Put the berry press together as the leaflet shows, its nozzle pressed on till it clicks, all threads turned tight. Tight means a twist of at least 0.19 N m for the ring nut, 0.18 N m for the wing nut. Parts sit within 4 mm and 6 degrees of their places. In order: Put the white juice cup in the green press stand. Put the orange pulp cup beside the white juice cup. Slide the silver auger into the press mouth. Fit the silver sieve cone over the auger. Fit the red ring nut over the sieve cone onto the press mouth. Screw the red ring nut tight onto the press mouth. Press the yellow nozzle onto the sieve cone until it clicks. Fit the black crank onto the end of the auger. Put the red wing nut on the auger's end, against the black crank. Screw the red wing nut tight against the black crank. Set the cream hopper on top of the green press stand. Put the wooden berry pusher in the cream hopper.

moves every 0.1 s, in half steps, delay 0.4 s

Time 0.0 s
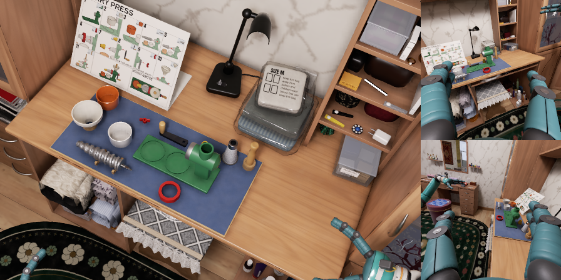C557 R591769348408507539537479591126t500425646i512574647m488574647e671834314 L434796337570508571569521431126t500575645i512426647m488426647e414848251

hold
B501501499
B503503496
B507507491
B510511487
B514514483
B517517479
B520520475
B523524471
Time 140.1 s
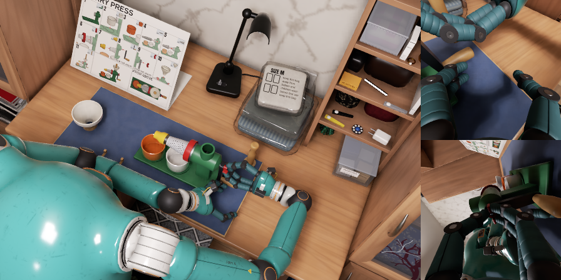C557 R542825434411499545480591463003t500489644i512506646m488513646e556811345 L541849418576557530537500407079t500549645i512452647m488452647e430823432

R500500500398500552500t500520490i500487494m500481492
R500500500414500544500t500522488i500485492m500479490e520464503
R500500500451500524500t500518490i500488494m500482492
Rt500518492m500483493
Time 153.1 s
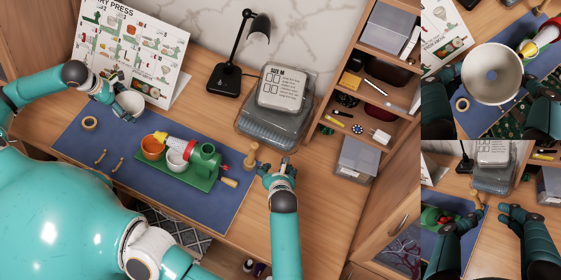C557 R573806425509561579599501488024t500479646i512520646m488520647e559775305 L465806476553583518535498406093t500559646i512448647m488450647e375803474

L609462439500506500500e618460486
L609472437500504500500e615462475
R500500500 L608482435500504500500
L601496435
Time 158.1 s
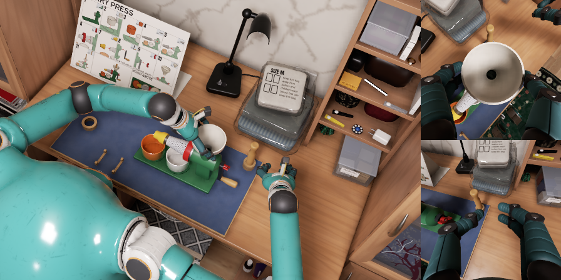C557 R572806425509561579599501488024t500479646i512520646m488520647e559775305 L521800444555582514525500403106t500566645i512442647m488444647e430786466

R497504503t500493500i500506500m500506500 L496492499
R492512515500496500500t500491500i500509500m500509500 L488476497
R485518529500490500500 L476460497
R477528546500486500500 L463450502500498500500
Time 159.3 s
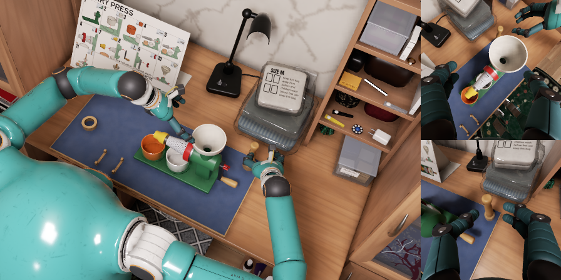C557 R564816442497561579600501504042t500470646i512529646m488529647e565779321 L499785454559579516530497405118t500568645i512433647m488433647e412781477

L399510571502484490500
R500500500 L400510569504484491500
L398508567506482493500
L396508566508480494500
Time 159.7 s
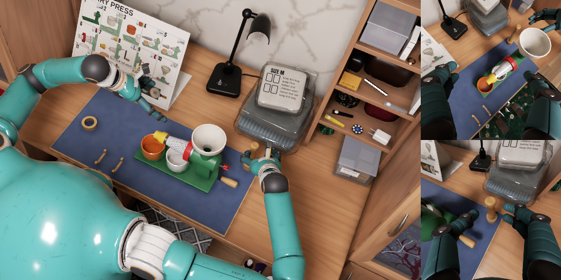C557 R563817443495561579600501506042t500470646i512529646m488529647e565780322 L477785469563575520538493408118t500568645i512433647m488433647e387788480

L397510564510478494500
L395510564512476494500
L396510558511476496500
L400510549511478496500
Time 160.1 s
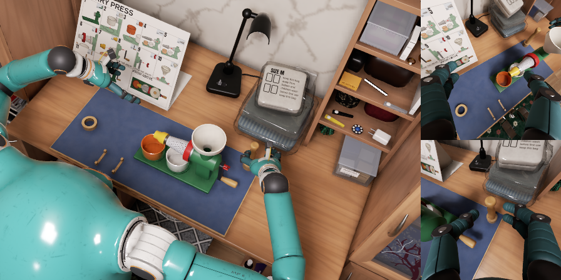C557 R563817443495561579600501506042t500470646i512529646m488529647e565780322 L455787484564570531549493413118t500568645i512433647m488433647e361793475

L415508540511480496500
L438504529509486498500
L461502516506490499500
L484502507
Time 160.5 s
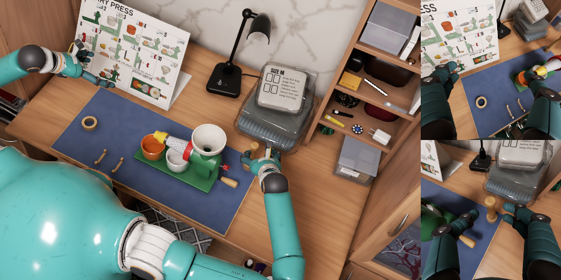C557 R563817443495561579600501506042t500470646i512529646m488529647e565780322 L433789496560565547562498422118t500568645i512433647m488433647e339796463

L496502501
L500500500
hold
R499504506
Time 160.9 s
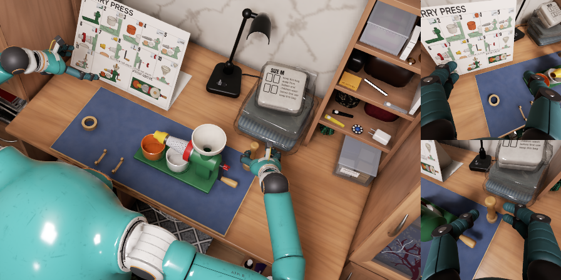C557 R563817443495561579600501506042t500470646i512529646m488529647e565780322 L424789500557561554568501427118t500568645i512433647m488433647e332798456

R499516520
R498528534498502500500
R496534542
R497532540t500506500i500495500m500495500
R498524528
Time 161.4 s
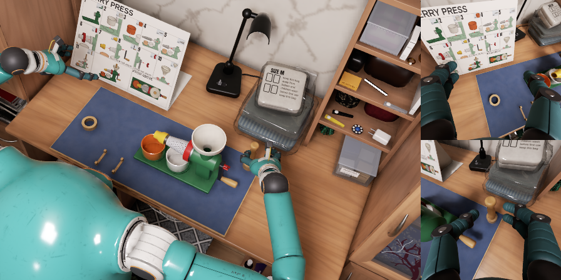C557 R563817444495561579600501505042t500470646i512529646m488529647e565782324 L424789500557561554568501427118t500568645i512433647m488433647e332798456

R498514518m500495500
R498506508t500506500i500495500m500495500
Rt500506500i500495500m500495500
Rt500506500m500495500
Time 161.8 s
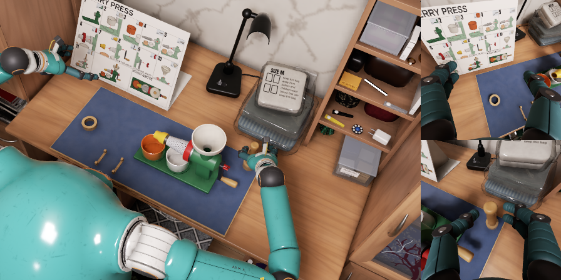C557 R562824453496562578600501505035t500474646i512526646m488526647e565790332 L424789500557562554568501427118t500568645i512433647m488433647e332798456

Rt500506500i500495500m500495500
Rt500501500i500501500m500495500
Ri500500499m500495500
Rt500505498i500496499m500497499
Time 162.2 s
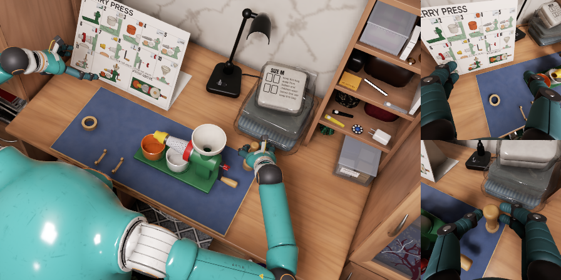C557 R562825454496562578600501505024t500480646i512522647m488521647e565791334 L424789500557561554568501427118t500568645i512433647m488433647e332798456

Rt500510496i500493498m500496498
Ri500494499
Ri500494499m500495498
R502500500i500493498
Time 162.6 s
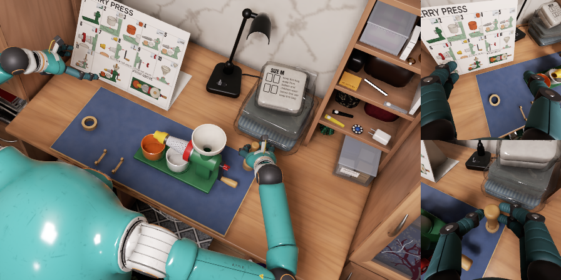C557 R562825454496562578600501505023t500480646i512522646m488518647e565791333 L424789500557561554568501427118t500568645i512433647m488433647e332798456

Rm500494498
hold
hold
R500480498
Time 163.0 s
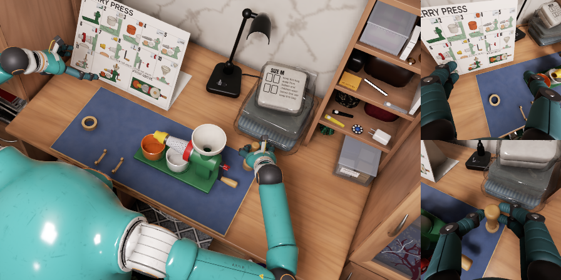C557 R562825454496562578600501505021t500482645i512521647m488519647e565791333 L424789500557561554568501427118t500568645i512433647m488433647e332798456

R500462498
R498450500
R498444501500498498500
R492424500
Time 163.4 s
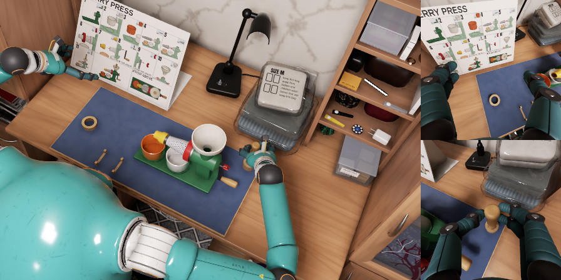C557 R562824454496562578600501505020t500482645i512521647m488518647e565790333 L424789500557562554568501427118t500568645i512433647m488433647e332798456

R486406497499496498500e513444505
R479390495499496498500e513436507
R472386496501496496500e510438511
R467386492503496497500
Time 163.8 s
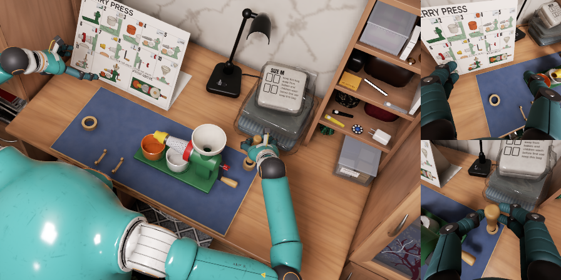C557 R561811454496562579600500506020t500482645i512521647m488518646e567784334 L424789500557561554568501427118t500568645i512433647m488433647e332798456

R461388489502496499500
R457388484502494499500
R449394480502494499500t500509497i500492498m500493498
R432410474502490499500t500510496i500491497m500492497
